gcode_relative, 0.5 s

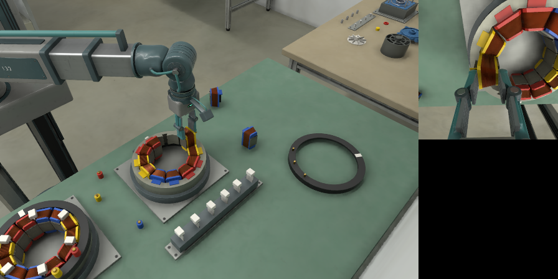R 550 373 127, 0 0 -100, 0 -100 0, 29. Base. Camera 1066 -15 767, -51 47 -73, 69 73 -1

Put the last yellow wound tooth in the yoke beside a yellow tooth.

G91 G1 X0.3 Y-0.3 Z-19.8 A0.0 B0.0 C0.0 S0.8
